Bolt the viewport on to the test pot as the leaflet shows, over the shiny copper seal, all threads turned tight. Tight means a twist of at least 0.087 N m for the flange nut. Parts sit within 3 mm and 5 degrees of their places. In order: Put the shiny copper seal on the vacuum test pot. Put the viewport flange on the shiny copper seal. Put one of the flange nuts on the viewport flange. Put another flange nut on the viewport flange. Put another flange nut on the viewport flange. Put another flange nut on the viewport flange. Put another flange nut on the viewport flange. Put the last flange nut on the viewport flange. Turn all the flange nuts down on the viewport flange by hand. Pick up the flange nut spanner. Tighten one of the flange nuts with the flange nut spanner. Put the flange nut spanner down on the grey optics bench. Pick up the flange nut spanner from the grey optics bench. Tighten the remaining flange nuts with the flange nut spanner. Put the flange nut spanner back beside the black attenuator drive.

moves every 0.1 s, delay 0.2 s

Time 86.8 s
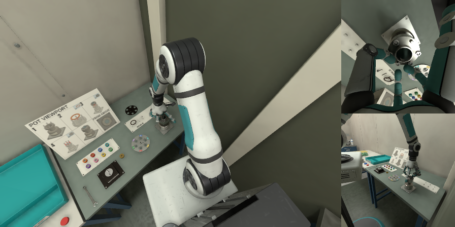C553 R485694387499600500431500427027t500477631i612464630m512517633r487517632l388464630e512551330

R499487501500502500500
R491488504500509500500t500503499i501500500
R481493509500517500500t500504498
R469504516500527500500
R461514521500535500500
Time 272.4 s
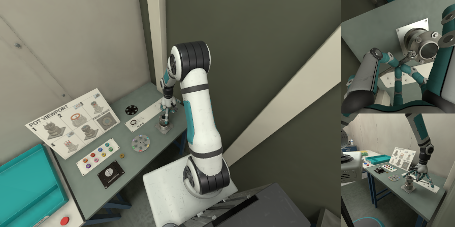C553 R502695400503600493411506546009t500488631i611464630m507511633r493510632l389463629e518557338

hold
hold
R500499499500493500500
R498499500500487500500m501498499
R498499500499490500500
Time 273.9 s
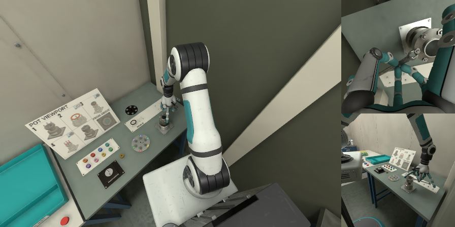C553 R502695403504600492409507541009t500487632i611464630m508511632r493509632l389463629e518558340

R500492500
R495490502499495501500
R489492503499489501500
R481495505499482501500
R476498505500478500500
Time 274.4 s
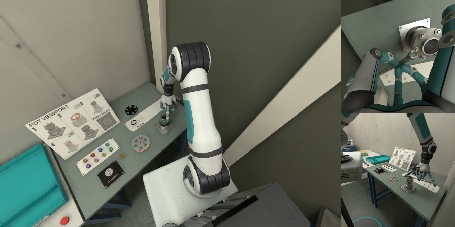C553 R501692404503600491407506536009t500487632i611464630m508511632r493509632l389463629e518558339

R478501504500480500500
R485504502500486500500
R493505500501493500500
R499505500
hold
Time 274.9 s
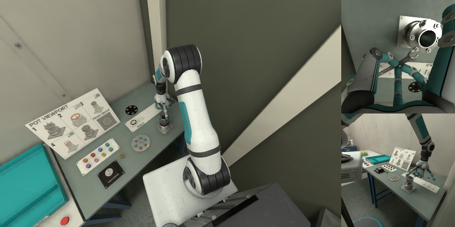C553 R491693406506599492400506506009t500487632i611464630m508511632r493509632l389463629e513560341

R501500499500500501500
R501499499
R501499499500500500500
hold
R501500500
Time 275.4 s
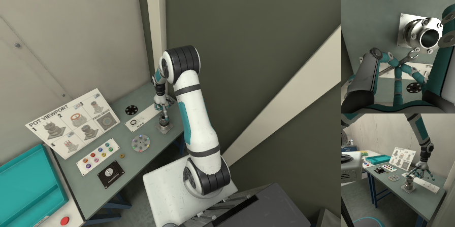C553 R490694406505600493400506504009t500487632i611464630m508511632r493509632l389463629e512561341

R502501500500501501500
R502501498
R502501497
R502500496501500500500
R502500495
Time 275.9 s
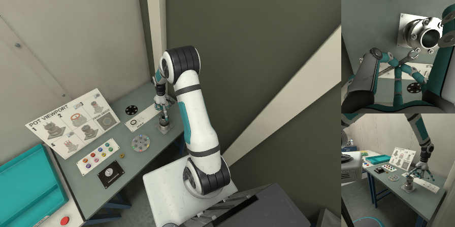C553 R491695406505600492400505505009t500487632i611464630m508511632r493509632l389463629e512561341

R503499494500503500500
R504499494500507500500
R506499496500512500500
R507499497500514500500
R506499498500510500500
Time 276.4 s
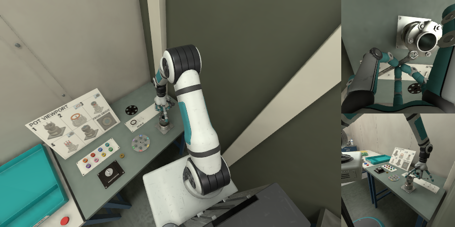C553 R491695404505600493401505510009t500487631i611464630m507511633r493509632l389463629e513560340

hold
hold
R502499499
R502499499500501500500m501498499
R504499498500506500500
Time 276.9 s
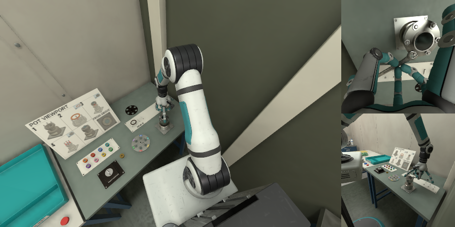C553 R493695403504600492403505524009t500488631i611464630m507511633r493510632l389463629e514560340

R506499498500510500500
R506499498500508500500
hold
hold
hold
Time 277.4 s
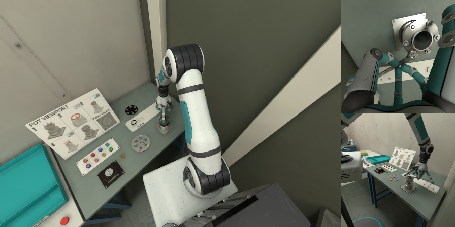C553 R494695403503600492406505535010t500488631i611464630m508512633r493510632l389463629e515559340

R499500499500493501500
R497499500500487501500
R498499500500490500500
hold
R501499502
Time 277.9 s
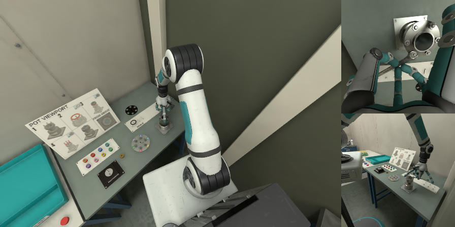C553 R493695403503600492403505523009t500487631i611464630m508511633r493509632l389463629e514559340

R501499504
R501499506
R501499506
hold
hold
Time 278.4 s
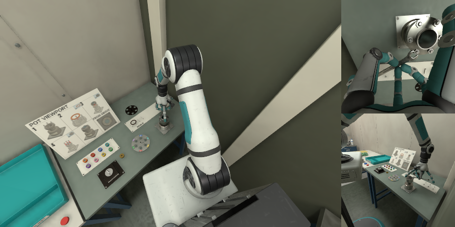C553 R493695405503600492403505522009t500487631i611464630m508511633r493509632l389463629e514560341

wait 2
R501495500500501500500
R503491499500503500500
R508490496501512501500
R515492492501522501500
R521496487500531500500
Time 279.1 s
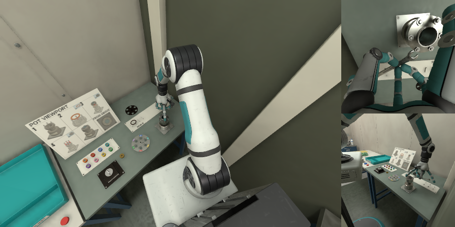C553 R493693406503600492403505524009t500487631i611464630m508511633r493509632l389463629e514560341

R524498484500538500500
R524499481500541500500
R522499478499541500500
R519499475499541500500
R517499474500541499500
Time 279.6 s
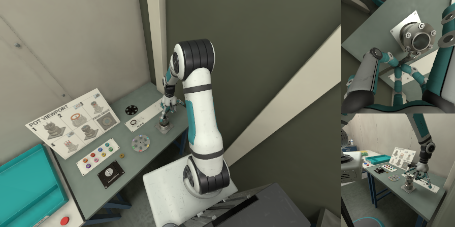C553 R503692399498600493434504575009t500487631i611464630m508511633r493509632l389463629e521554336

R515499473500541499500
R512500473500539500500
R508501477500533500500
R505503483499525500500
R503505491499514500500
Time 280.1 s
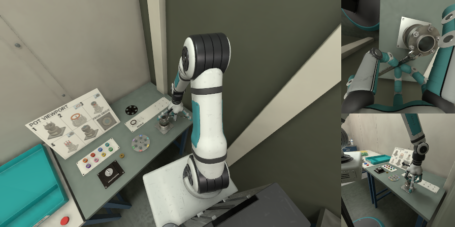C553 R512692385494600496506504600009t500487632i611464630m508511632r493509632l389463629e526547328

R501506497
hold
hold
R501499499
hold
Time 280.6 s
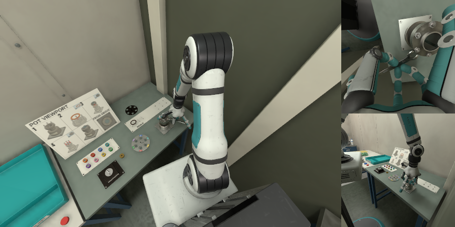C553 R513694381493600497530505595009t500487632i611464630m508511632r493509632l389463629e526546327

hold
R501500500500500501500
R501501500499499502500
R500501499
R499501499499499501500
R497500499
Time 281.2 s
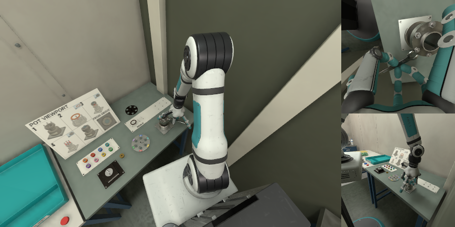C553 R513695381492600496529506595009t500487632i611464630m508511632r493509632l389463629e527547328

R496500500
R496499499500502500500
R496499498500504500500
R496499496500511500500
R497499493500518500500
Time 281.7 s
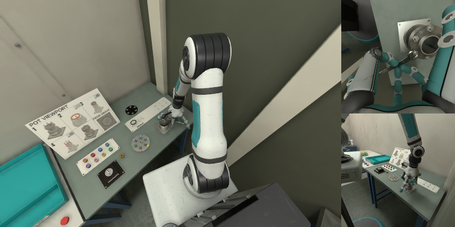C553 R510695380491599495530507595009t500487631i611464630m508511633r493509632l389463629e526547329

R497499493500519500500
R497499493500516500500
R498499495500509500500
R500499497500503501500
hold
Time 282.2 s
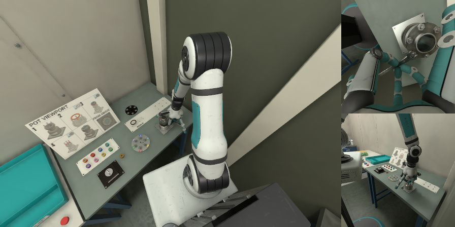C553 R509695378490599498554507584010t500488631i611464630m508511633r493510632l389463629e525546327

R500499499500500500500
hold
Rm501498499
R500499498500501500500
R499499497500506500500
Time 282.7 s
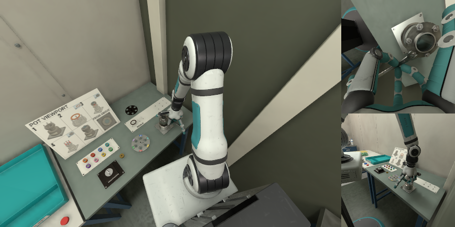C553 R509695378490599498557508582010t500488631i611464630m508511633r493510632l389463629e525546327

R497499495500512500500
R498499495500509500500
R499499497
hold
hold
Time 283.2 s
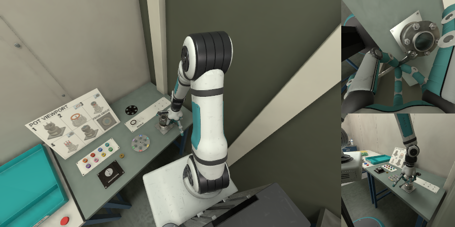C553 R508695377490599499566507575010t500488631i611464630m509512633r493510632l389463629e525545326

R501500501500493500500
R503500503500487500500
R503499502500490500500
hold
R503499499
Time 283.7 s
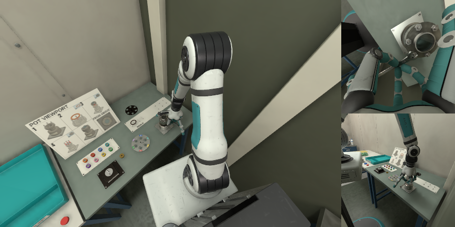C553 R509695378490599498558508581010t500488631i611464630m509511633r493510632l389463629e525546327

R505499498
R506499497
R506499497
R505499497
hold
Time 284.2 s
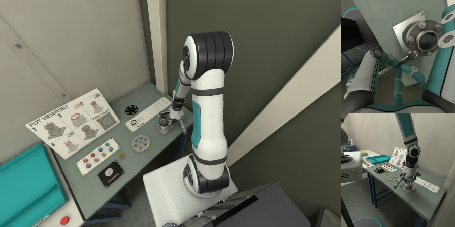C553 R510695377490599498556508582009t500487631i611464630m509511633r493509632l389463629e526546326

hold
hold
R501496500
R500492499500502501500
R496491494500507501500
R492492488500513500500
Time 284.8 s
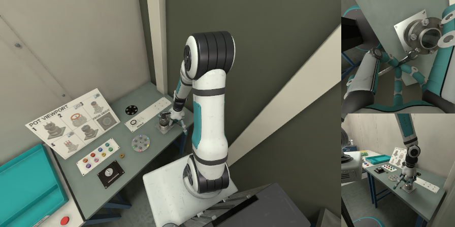C553 R511694377490599498557508582009t500487632i611464630m509511633r493509632l389463629e527545325

R486495483500520500500
R482498480500525500500
R484501483500522500500
R489504488500515500500
R495506494500508501500
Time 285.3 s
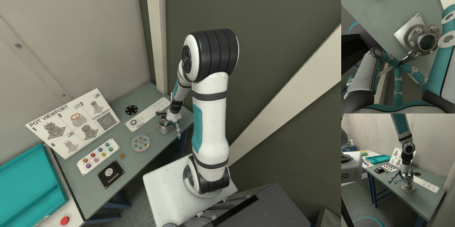C553 R505692370489599501578508562009t500487632i611464630m509511632r493509632l389463629e524542319

R499505498
R501503499
R501500499500500500500
hold
hold
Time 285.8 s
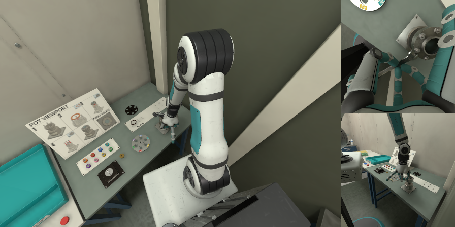C553 R502694367489599503586508550009t500487632i611464630m509511632r493509632l389463629e522542320

R502500500
R502501500499499500500
R502501501
R501500501
R499499501
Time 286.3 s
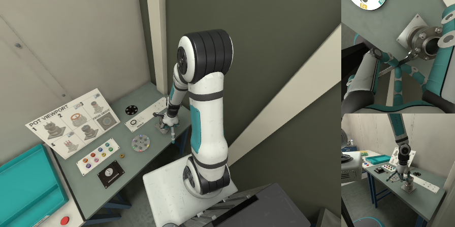C553 R502695368489599502586508551009t500487632i611464630m509511632r493509632l389463629e522543321

R498499502
R498499503
R497499503500501500500
R496499500500508500500
R496500498500514500500
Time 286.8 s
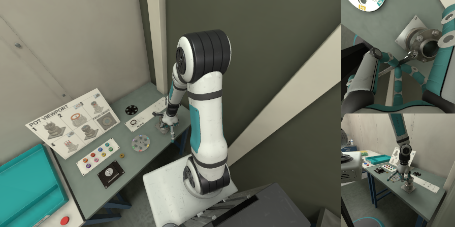C553 R501695369489599502586508551009t500487632i611464630m509511632r494509632l389463629e522543321

R496499497500515500500
R496499497500514500500
R497499498500508500500
R499499499500503500500
hold
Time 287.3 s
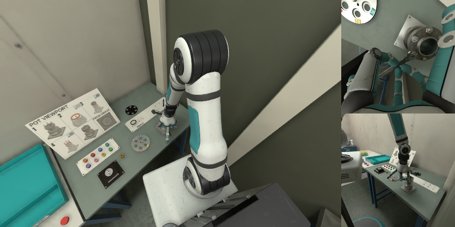C553 R498695369490599504595508529010t500488631i611464630m509511633r494510632l389463629e520543321

Rm501498499
R499499499
R498499498500505500500
R496499498500510500500
R497499498500507500500
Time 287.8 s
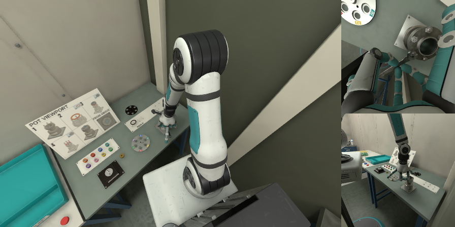C553 R498695368490599504596508525010t500488631i611464630m509511633r494510632l389463629e520543320

hold
hold
R502499500501494500500
R504499501501488500500
R504499501500490500500
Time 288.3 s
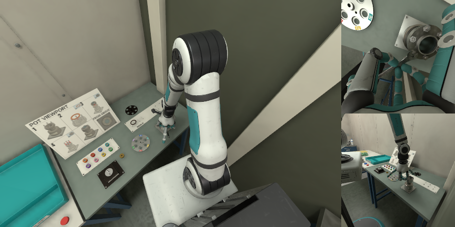C553 R497695368491599505598508520010t500488631i611464630m510511633r494510632l389463629e519543320

hold
R502500497
R503500495
R504499494
R505499493
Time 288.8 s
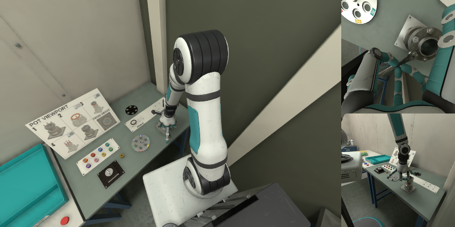C553 R498695368491599504595508531010t500487631i611464630m510511632r494509632l389463629e520543320

hold
hold
R501499500
hold
R501498499
R501494499500501500500
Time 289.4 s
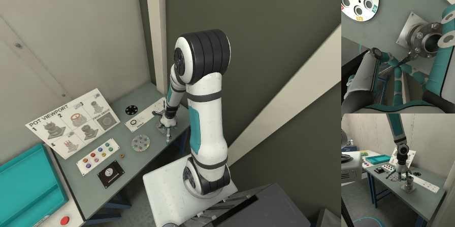C553 R499695366491599504595508531009t500487632i611464630m510511632r494509631l389463629e521542319

R499491499500502500500
R491491499500508501500
R482493500499514501500
R477497501499516500500
R478502501500515500500
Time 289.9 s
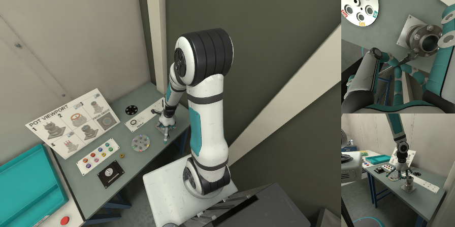C553 R496692366490599505597509522009t500487632i611464630m510511632r494509631l389463629e521541317

R487505501500509500500
R497506500500503500500
hold
R502500500
hold
